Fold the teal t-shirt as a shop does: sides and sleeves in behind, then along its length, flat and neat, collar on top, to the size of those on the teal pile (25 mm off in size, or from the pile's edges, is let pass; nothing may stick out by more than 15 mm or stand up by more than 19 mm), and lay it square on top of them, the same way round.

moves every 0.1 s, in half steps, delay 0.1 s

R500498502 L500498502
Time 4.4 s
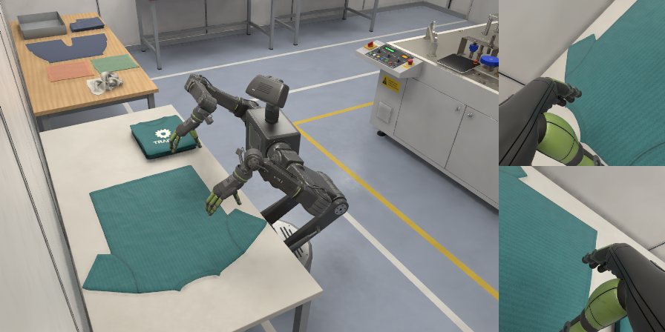C536 R435763645501600501405501468096t515488623i521606624m504606625r487607622l472604602e438725728 L479765554500600500595500531096t515512623i521394624m504394625r487393622l472396602e564759555

R499496512500504500500
R494492529500508500500
R490484551500516500500
R485478569500522498500e508486548
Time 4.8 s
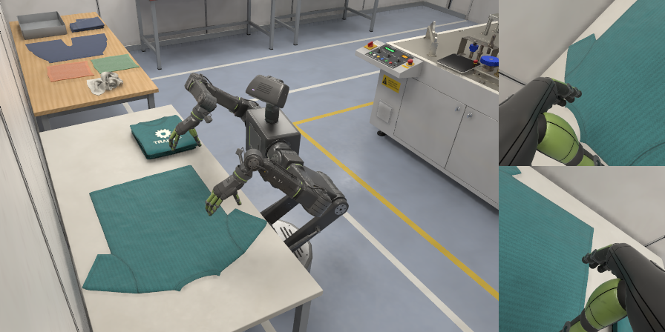C536 R434762649501600501404501472096t515488623i521606624m504606625r487607622l472604602e438725730 L479766553500600500595500531096t515512623i521394624m504394625r487393622l472396602e564759555

R484476577498526498500e519474559
R482476580500526498500e527470562
R484476579500526498500e531470560
R484476577500526498500e530474558
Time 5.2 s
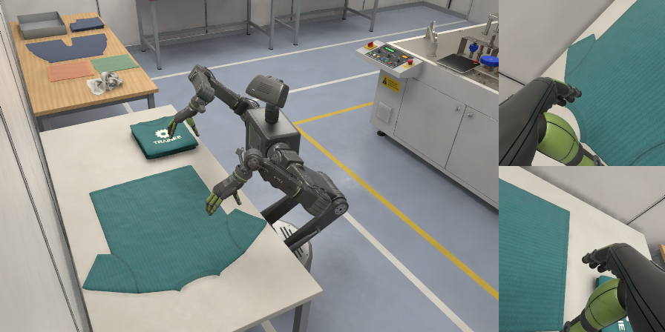C536 R430757666502600500400502491096t515488623i521606624m504606625r487607622l472604602e442721742 L479765554500600500595500531096t515512623i521394624m504394625r487393622l472396602e564759555

R482476578500526498500e534474556
R482476580500526498500e536478553
R484476579502526500500e538482551
R482478578502526500500e532490546
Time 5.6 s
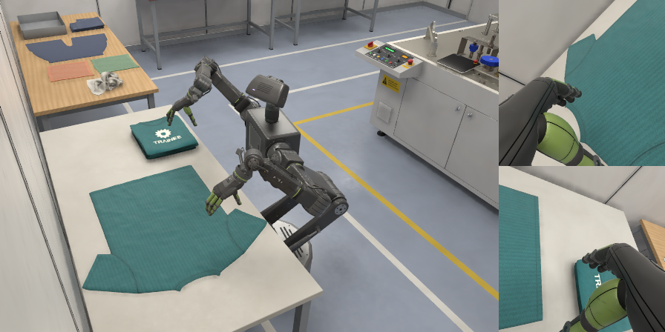C536 R426752682503600499401503511096t515488623i521606624m504606625r487607622l472604602e449715756 L479765554500600500595500531096t515512623i521394624m504394625r487393622l472396602e564759555

R482476578500526498500e532492546
R482476578500526498500e533490544
R482478578500526498500e527498540
R482478580500526498500e519508539
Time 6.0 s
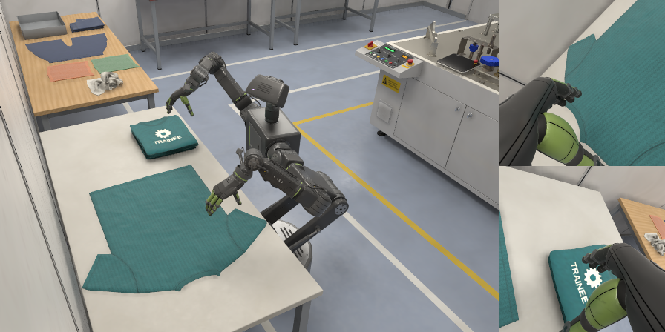C536 R422747699504600498405504531096t515488623i521606624m504606625r487607622l472604602e456713766 L479765554500600500595500531096t515512623i521394624m504394625r487393622l472396602e564759555

R483480569500522500500e514510531
R488484551502516500500e510506521
R492490531502510500500e505502510
hold
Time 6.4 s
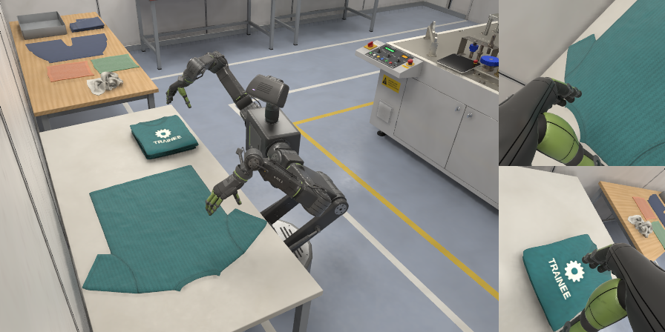C536 R419743712504600498411505545096t515488623i521606624m504606625r487607622l472604602e460715773 L479765554500600500595500531096t515512623i521394624m504394625r487393622l472396602e564759555

hold
hold
R500500502 B498496506
B493485521
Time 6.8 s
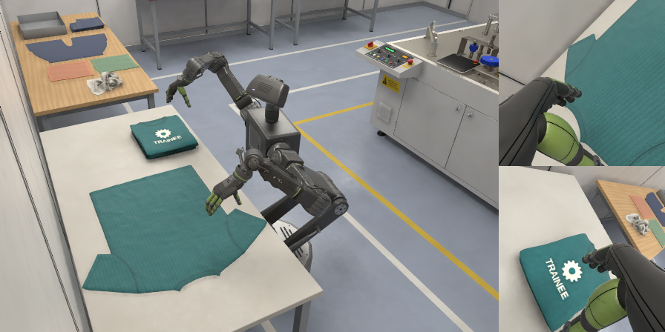C536 R418743713504600498411505545096t515488623i521606624m504606625r487607622l472604602e460715774 L479765554500600500595500532096t515512623i521394624m504394625r487393622l472396602e564759555

B489472538
B486465547
B486467544
B490478530
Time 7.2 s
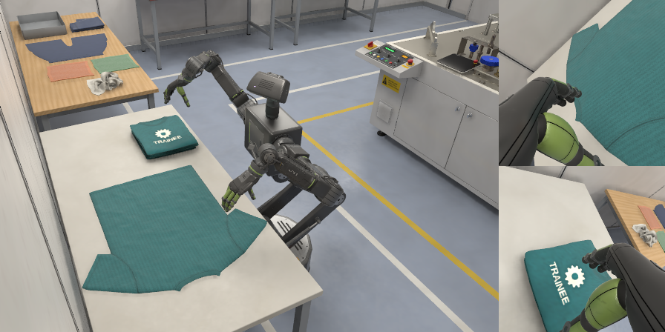C536 R417743713504600498406505535096t515488623i521606624m504606625r487607622l472604602e452716778 L495765562500600500591500542096t515512623i521394624m504394625r487393622l472396602e578758570

hold
hold
hold
hold
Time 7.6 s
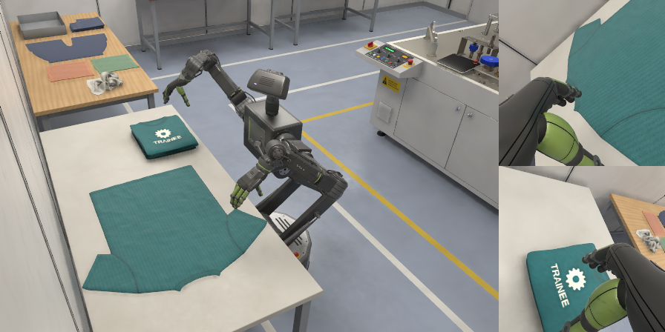C536 R416743712504600499405505531096t515488623i521606624m504606625r487607622l472604602e448715778 L500766564500600500589500545096t515512623i521394624m504394625r487393622l472396602e584760578

hold
hold
hold
hold
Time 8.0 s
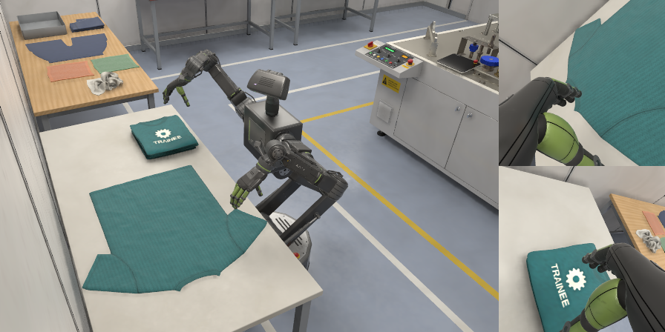C536 R416743713504600498405505532096t515488623i521606624m504606625r487607622l472604602e448715779 L500765564500600500589500545096t515512623i521394624m504394625r487393622l472396602e584759578

hold
hold
R502516494500494500500t500508501i500493501m500492500r500492500l500494503 L503508508500502500500t500492501i500507501m500508500r500508500l500506503
R505534486500486500500t500512501i500488501m500488500r500488500l500491505 L507520516t500489501i500512501m500512500r500512500l500509505
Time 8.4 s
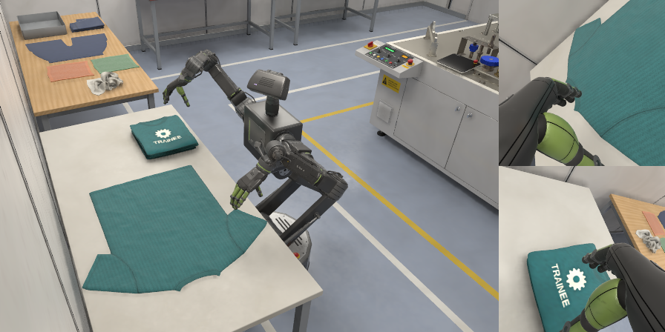C536 R416743712504600499405504531096t515488623i521605624m504606625r487606622l472604602e448715779 L500766564500600500589500545096t515512623i521395624m504394625r487393622l472396602e584759578

R508554475500478502500t500513501i500486501m500488500r500488500 L510532523500504500500t500487501i500514501m500512500r500512500
R512568467500472502500t500512500i500489500m500488500r500488500l501494503 L514542527500506500500t500488500i500511500m500512500r500512500l501506503
R513574463500470502500t500512500i500489500m500488500r500488500l501491503 L516546529500508500500t500488500i500511500m500512500r500512500l501509503e476590502
R513574463498472502500t500512500i500489500m500488500r500488500l501490502 L514546531500508498500t500488500i500511500m500512500r500512500l501510502e491566509
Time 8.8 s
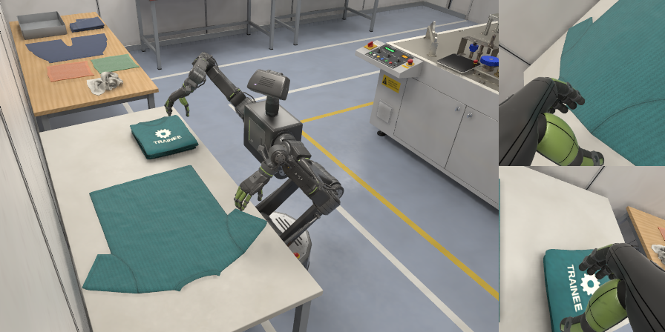C536 R419756706503600500401503514069t515505624i521588626m504590625r488590622l472594607e445719779 L503774569499600500591501542070t515496624i521412626m504410625r488410622l472406607e579776576

R513574465498470502500t500512500i500489500m500488500r500488500l500488501 L517546533500506498500t500488500i500511500m500512500r500512500l500512501e507552516
R513574465500470502500t500504500i500499500m500499500r500495500 L517546533500506498500t500496500i500501500m500501500r500505500e517546519
R513574465500470502500t501517498i500492499m500496499r500495500l499494498 L516544531500508498500t501483498i500508499m500504499r500505500l499506498e524540522
R513576465498470500500t500502500i500496500m500496500l499500499 L514544529500508500500t500498500i500504500m500504500r500503500l499501499e526538526
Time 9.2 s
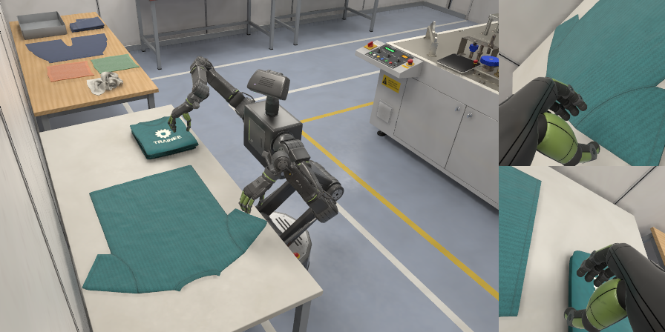C536 R422773698502600500400502491048t515516624i521579626m504580625r488578622l473579610e440724778 L506784576500600500593500537048t515484624i521421626m504420625r488422622l473421610e579789579

R513574465498470500500t500501500l500498500 L514546531500506500500t500499500l500502500e528536528
R513574463498470502500t500506499i500495499m500498500 L514546531500506500500t500494499i500505499m500502500e528538530
R513574463500472502500t500498500i500500499m500499500 L516544531500508498500t500501500i500500499m500501500e528534532
R513572465500472502500i500501500 L514544529500508498500i500499500e527534534
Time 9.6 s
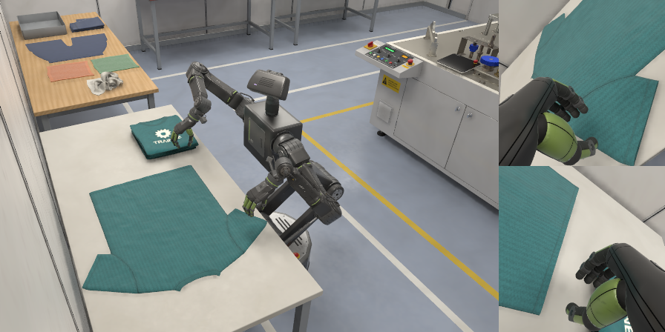C536 R425790689501600500405501468034t515524624i521572625m504575625r488575622l473577609e435730774 L510794583500600500595500532034t515476624i521428625m504425625r488425622l473423609e585798585

R510558473498476502500 L512536523500506500500e518532531
R507542481498484500500 L507524519e510528521
R503520492498492500500 L503512512t500501500
R500506498 L500502504
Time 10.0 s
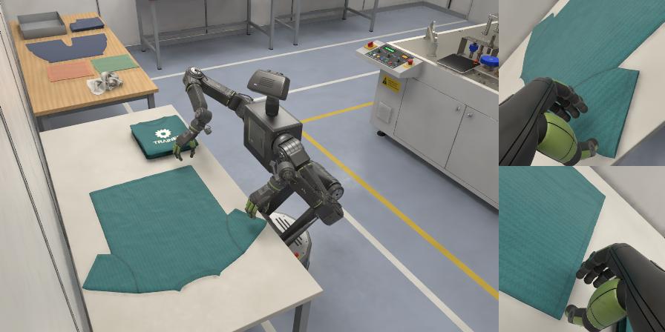C536 R428801684500600500411500454040t515519624i521574625m504574625r488575622l473577609e430735769 L512801587500600500596501528039t515480624i521426625m504426625r488425622l473423609e589805592

R498498500500500500500
R498498502
hold
hold
hold
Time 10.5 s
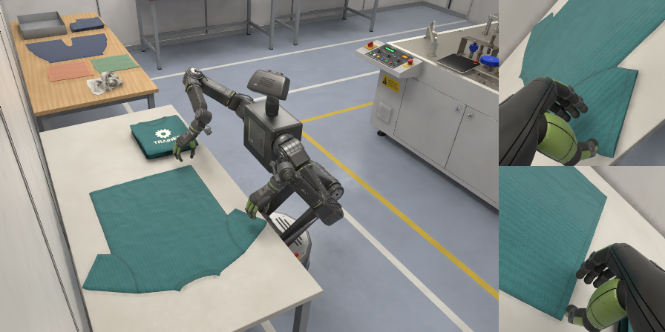C536 R428802684500600500411500454040t515519624i521574625m504574625r488575622l473577609e430735768 L512802587500600500596500528040t515480624i521426625m504426625r488425622l473423609e589805592

R498498502
L498496502
R498498502
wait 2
R498506500 L500506502
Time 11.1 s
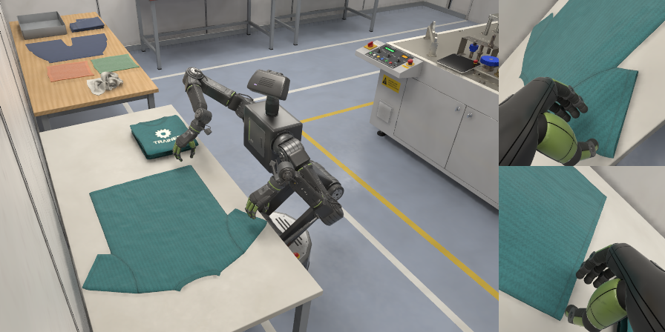C536 R427801684500600500411500454040t515519624i521574625m504574625r488575622l473577609e430735769 L512801588500600500596500528040t515480624i521426625m504426625r488425622l473423609e589805592

R498514500 L500514502
R500524500 L498522500
R500530500e493508490 L498530500502502498500
R500532500e493508488 L500532502
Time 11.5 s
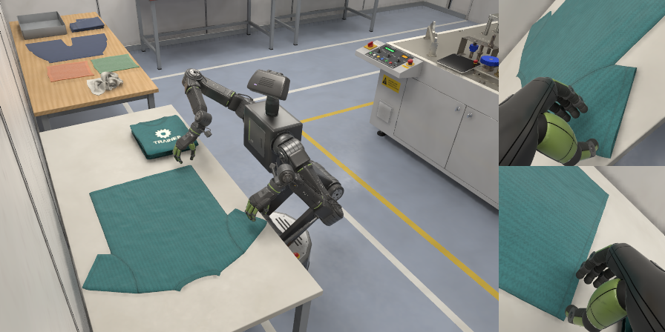C536 R427805684500600500411500454040t515519624i521574625m504574625r488575622l473577609e429737768 L512805587500600500596500528040t515480624i521426625m504426625r488425622l473423609e590808594

R500530500 L500530502500500500500
R500526500 L500524500
R500518500 L500516500
L500508502
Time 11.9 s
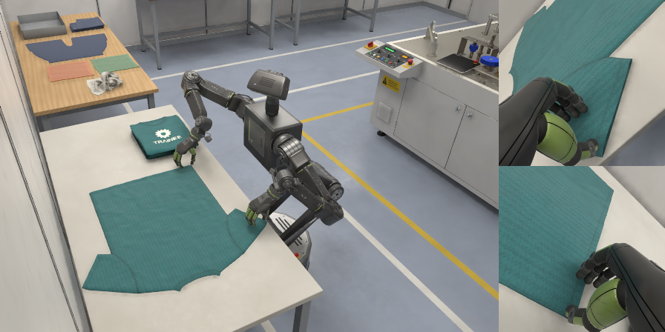C536 R427812683500600500411500454040t515519624i521574625m504574625r488575622l473577609e428739766 L512812587500600500596500528040t515480624i521426625m504426625r488425622l473423609e591812599

hold
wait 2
R498500502
R498504502 L500502500
R498506502 L500504500
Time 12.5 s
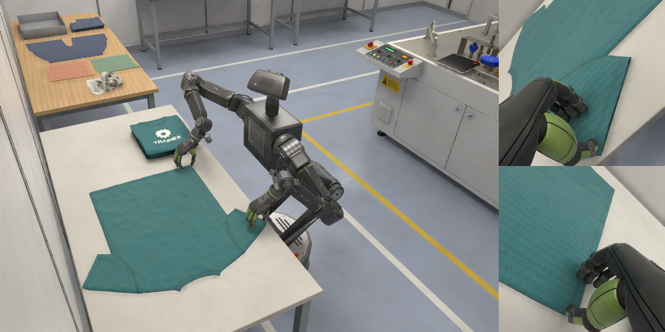C536 R427812683500600500411500454040t515519624i521574625m504574625r488575622l473577609e427739765 L512812588500600500596500528040t515480624i521426625m504426625r488425622l473423609e592813600

R500506500 L498504502
R500506500 L498504502
R500506502 L500504502
R500506502 L500504500
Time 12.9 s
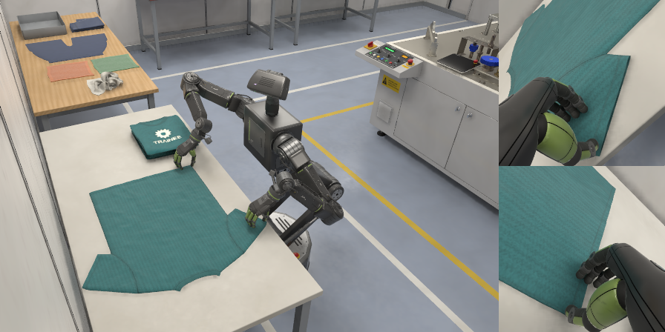C536 R427814683500600500411500454040t515519624i521574625m504574625r488575622l473577609e427740765 L512814588500600500596500528040t515480624i521426625m504426625r488425622l473423609e592813601

R498506502 L498504500
R498506500 L498504502
R498504500 L500504502
R500504500 L500504500
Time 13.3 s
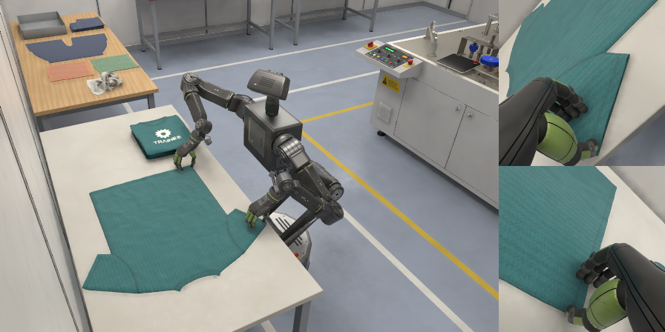C536 R427815683500600500411500454040t515519624i521574625m504574625r488575622l473577609e426741765 L512815588500600500596500528039t515480624i521426625m504426625r488425622l473423609e592814602

hold
Ri500501500 Li500499500
hold
Lt500501500
Rt500505500i500496500m500496500r500495500l500496500 Lt500496500i500504500m500504500r500505500l500504500
R500504500
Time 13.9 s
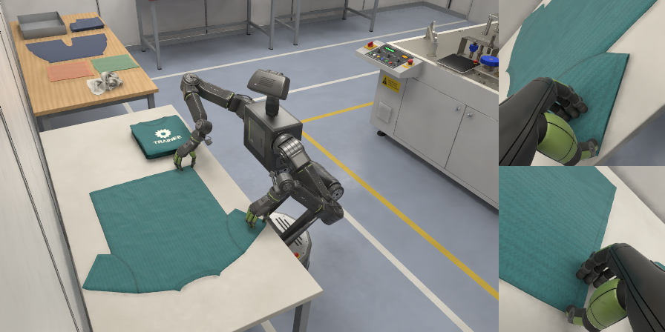C536 R427815683500600500411500454040t515519624i521574625m504574625r488575622l473577609e426741764 L512815588500600500596500528039t515480624i521426625m504426625r488425622l473423609e592814602

Ri500496500m500496500r500495500l500496500 Lt500496500i500504500m500504500r500505500l500504500
R500506502t500504500i500496500m500496500r500495500l500495500 L500504502t500496500i500504500m500504500r500505500l500505500
Ri500496500m500496500r500495500 Li500504500m500504500r500505500
Rt500504500i500496500m500496500r500495500l500495500 Lt500496500i500504500m500504500r500505500l500505500
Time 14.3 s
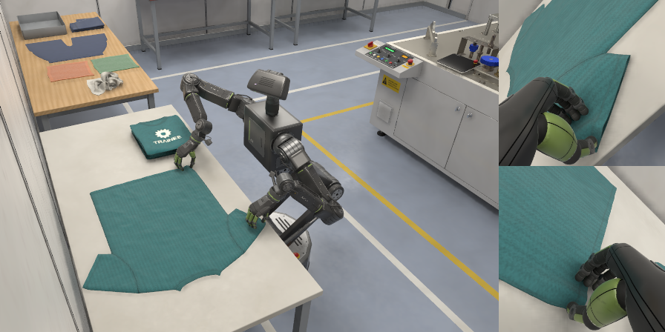C536 R427815683500600500411500454030t515524624i521569625m504569625r488568622l472570609e426741764 L512815588500600500596500528030t515476624i521431625m504431625r488432622l472430609e592814602

Rt500504500i500496500m500496500r500495500l500495500 Lt500496500i500504500m500504500r500505500l500505500
Rt500504500i500496500m500496500r500495500l500495500 Lt500496500i500504500m500504500r500505500l500505500
Rt500504500i500496500m500496501r500495500l500494500 Lt500496500i500504500m500504500r500505500l500506500
Rt500504500i500496500m500496501r500494500l500494500 Lt500496500i500504500m500504500r500505500l500506500
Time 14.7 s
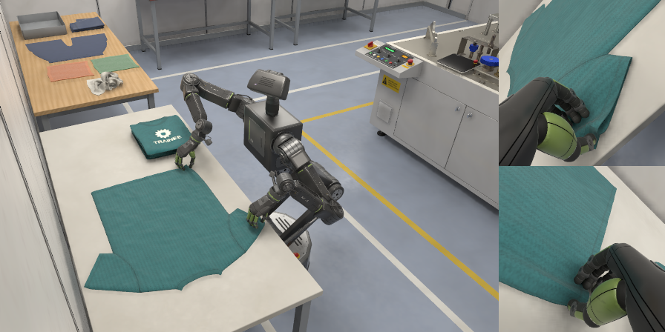C536 R427815683500600500411500454021t515528624i521564625m504564625r488562622l472564609e426741764 L512815588500600500596500528022t515472624i521435625m504435625r488439622l472436609e592814602

Rt500504500i500495500m500496500r500494500l500494500 Lt500496500i500504500m500504500r500505500l500506500
R500504502t500504500i500495500m500495500r500494500l500494500 Lt500496500i500504500m500504500r500505500l500506500
Rt500505500i500495500m500496500r500494500l500494500 Lt500495500i500504500m500504500r500506500l500506500
R500506502t500505500i500495500m500496500r500494500l500494500 Lt500495500i500504500m500504500r500506500l500506500
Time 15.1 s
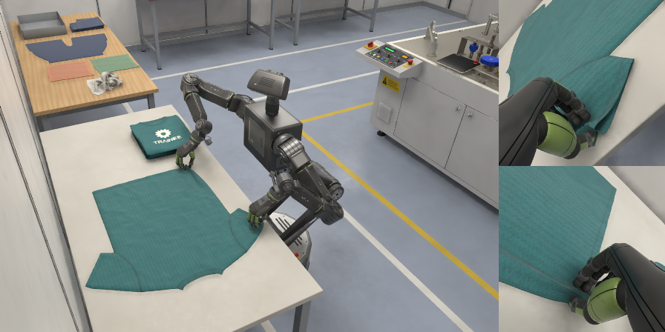C536 R427815683500600500411500454011t515532624i521558625m504559625r488554622l472556610e426741764 L512815588500600500596500528013t515468624i521440625m504440625r488445622l472444610e592814602

Rt500505500i500495500m500496500r500494500l501494500 Lt500495500i500504500m500505500r500506500l500506500
Rt500505500i500495500m500496500 Lt500495500i500505500m500505500r500505500
Rt500506500i500494500m500496501 Lt500495500i500505500m500505500
Rt500507499i500493499m500495500 Lt500495500i500505500m500505500
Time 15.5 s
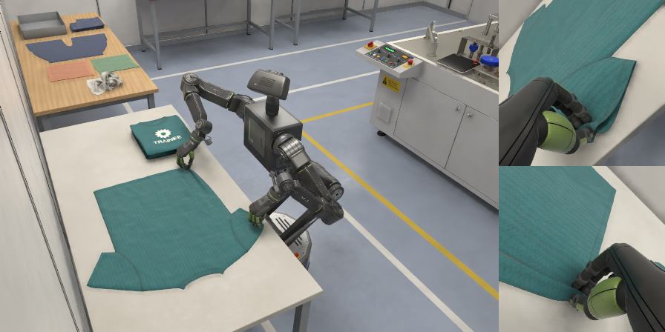C536 R427815683500600500411499454004t515536625i521554626m504555625r487548622l473550610e426741765 L512815588500600500596500528003t515463625i521445625m504445625r487452622l472450610e592814602

Rt500506499i500493498m500494500 Lt500494500i500505500m500505500
R500506502i500496499m500499500 Lt500493499i500506499m500505500
Rt501522493i499489496m500495498 L500504500t500496499i500506498m500506499
Rt504537483i498482492m501491495 Lt501487496i499508497m500503498
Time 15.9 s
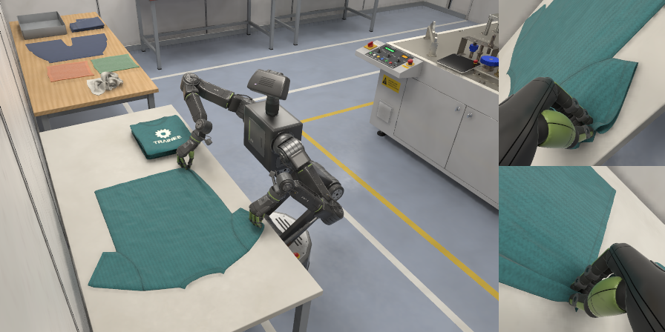C536 R427815683500600500411500454001t515536626i521551626m504552626r488547622l473550610e426741765 L512815588500600500596500528000t515462626i521448626m504449626r487453622l472451610e592814602

Rt506546474i497475487m501488493 L500504500t503471488i498516494m501507496
Lt506458477i497523489m501510494
Lt507455474i499526487m501512493
hold
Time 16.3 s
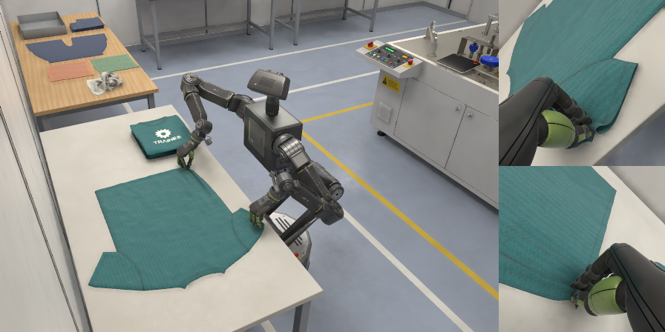C536 R427815683500600500411500454000t515539625i521552626m504551625r488547622l473550610e426741765 L512815588500600500596500528000t514460625i520448626m504449625r487453622l472451610e592814602

hold
L498504500
hold
R498506500
hold
hold
hold
hold
hold
hold
hold
hold
hold
L498506500
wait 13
R498498502 L498496500
R498490502 L498488500
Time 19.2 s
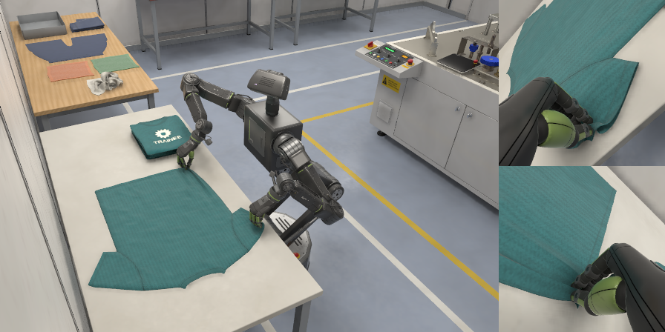C536 R428815683500600500411500454000t516540625i521552626m504551625r488547622l473549610e426741764 L512815588500600500596500528000t514460625i521448626m503450625r487453622l472451610e592814602

R498482500 L496482498
R498480500 L498478500
R498488502
hold
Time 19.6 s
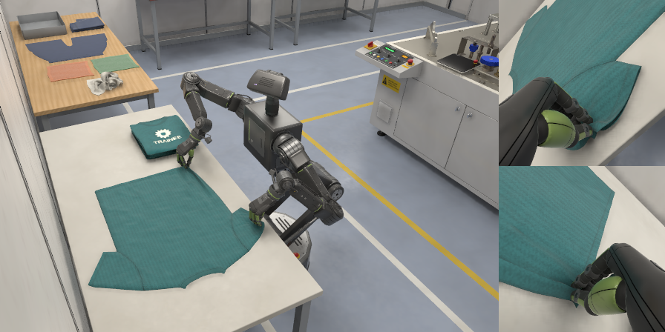C536 R427812683500600500411500454000t516541625i521553626m504551625r488547622l473549610e427740765 L512812587500600500596500528000t514460625i521447626m503450625r487453622l472451610e592812599

hold
hold
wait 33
B497500500
B487500500
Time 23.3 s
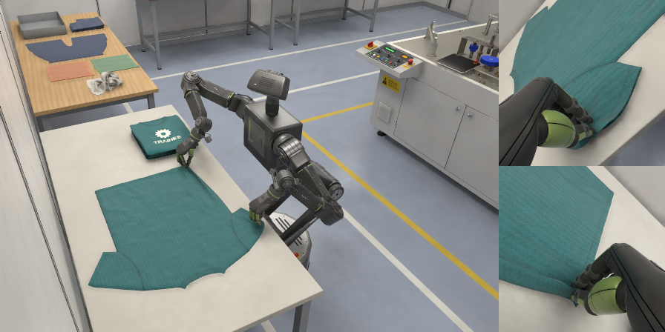C536 R427812683500600500411500454000t516541625i521553626m504551625r488547622l473549610e427740766 L512811587500600500596500528000t514460625i521447626m503450625r487453622l472451610e591812599

L500496502 B473500500
B460500501
B450500501
B445499501
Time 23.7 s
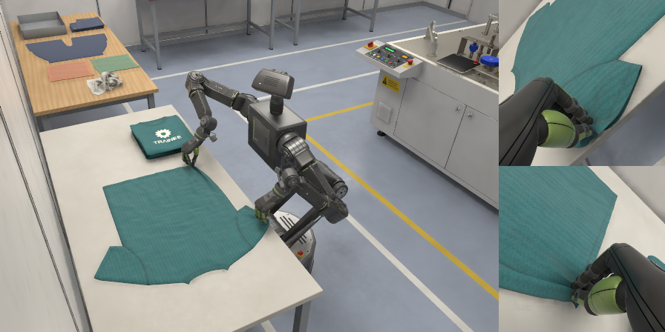C536 R436812688501600500411501454000t516541625i521553626m504551625r488547622l473550610e436740770 L521811592501600500596499528000t514460625i521447626m503450625r487453622l472451610e601812604

B444499501
B448500501
B456500500
B468500500
